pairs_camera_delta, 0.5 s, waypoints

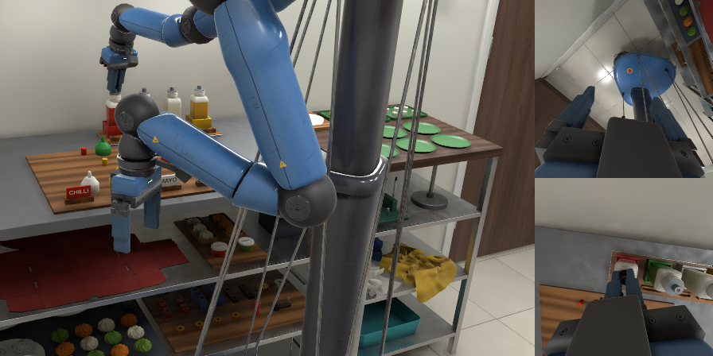R -456 -272 1954, -26 80 54, 69 -23 68, 11. L -237 100 1195, -7 92 38, 34 -34 88, 94. Base. Camera 673, 7 -92 -38

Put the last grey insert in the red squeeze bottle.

R: position x=+0 y=+13 z=+4 rotation rx=-0.9 ry=+0.2 rz=-0.7 grip=-11 | L: position x=-3 y=-1 z=+3 rotation rx=-0.2 ry=+0.1 rz=-0.2 | base forward=+0 left=+0 turn_left=+0.0
